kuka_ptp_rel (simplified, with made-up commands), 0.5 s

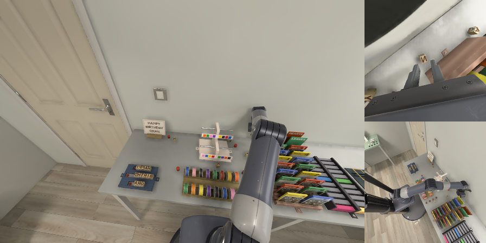R joints 22 70 33 -19 72 3, 660 -312 80, -3 -32 -95, -32 -89 31, 29. Torso joints 495. Base. Camera 26 161 730, 76 8 -65, 10 -100 0

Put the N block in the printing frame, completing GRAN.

PTP_REL {A1 -0.08, A2 0.49, A3 0.52, A4 -0.12, A5 -0.93, A6 0.42}
